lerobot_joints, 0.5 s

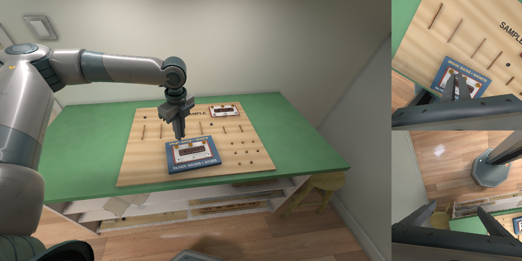R joints 17 109 11 120 -59 104 -147, 347 -493 318, 0 0 -100, 0 100 0, 128. L joints 100 39 -99 115 95 -85 -43, 539 172 95, 0 1 -100, 88 -47 0, 10. Torso joints 615. Base. Head 12 44. Camera 134 16 544, 70 16 -70, 22 -98 0
{"right_j1.pos": 17.0, "right_j2.pos": 109.0, "right_j3.pos": 11.3, "right_j4.pos": 119.7, "right_j5.pos": -58.9, "right_j6.pos": 104.4, "right_j7.pos": -147.2, "right_grip.pos": 100, "left_j1.pos": 99.6, "left_j2.pos": 39.4, "left_j3.pos": -98.8, "left_j4.pos": 115.2, "left_j5.pos": 95.3, "left_j6.pos": -84.8, "left_j7.pos": -43.1, "left_grip.pos": 8, "t1.pos": 615.1, "forward.pos": 0.0, "left.pos": 0.0, "turn_left.pos": 0.0, "pan.pos": 12.4, "tilt.pos": 44.3}

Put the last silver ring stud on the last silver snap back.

{"right_j1.pos": 17.0, "right_j2.pos": 109.0, "right_j3.pos": 11.4, "right_j4.pos": 119.8, "right_j5.pos": -58.9, "right_j6.pos": 104.3, "right_j7.pos": -147.2, "right_grip.pos": 100, "left_j1.pos": 97.9, "left_j2.pos": 32.2, "left_j3.pos": -96.9, "left_j4.pos": 121.9, "left_j5.pos": 94.3, "left_j6.pos": -84.4, "left_j7.pos": -54.7, "left_grip.pos": 0, "t1.pos": 615.1, "forward.pos": -0.1, "left.pos": 0.1, "turn_left.pos": 0.0, "pan.pos": 12.4, "tilt.pos": 44.3}
